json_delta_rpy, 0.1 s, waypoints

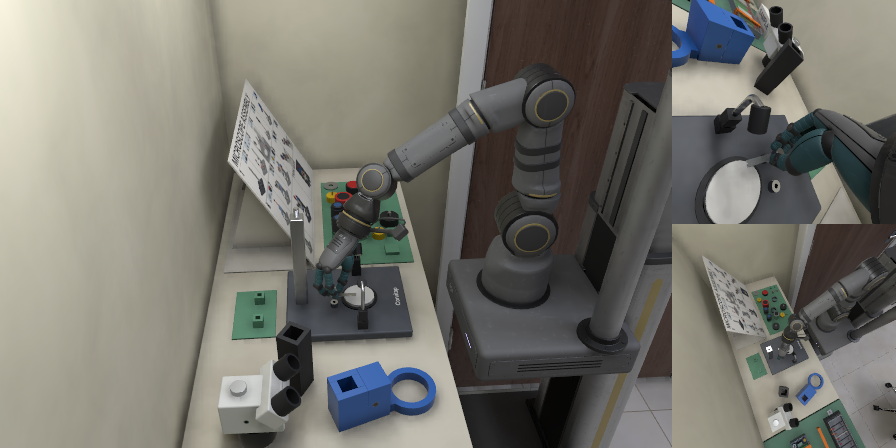R 436 90 879, 2 1 -100, 82 57 2, 5, tips 12 31 104, 20 46 105, 6 50 105. Base. Camera 469 915 1597, -4 -82 -57, -100 6 -2

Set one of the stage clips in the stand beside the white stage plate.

{"arm": {"position": {"x": 0.0, "y": 0.4, "z": -6.0}, "rotation": {"roll": 0.5, "pitch": 0.0, "yaw": 1.7}, "grip": 0.00, "thumb": {"thumb_x": -0.6, "thumb_y": 6.4, "thumb_z": -2.0}, "index": {"index_x": -0.5, "index_y": -2.0, "index_z": -0.7}, "middle": {"middle_x": -0.2, "middle_y": -5.1, "middle_z": -2.0}}, "base": {"forward": 0.3, "left": -0.9, "turn_left": 0.0}}
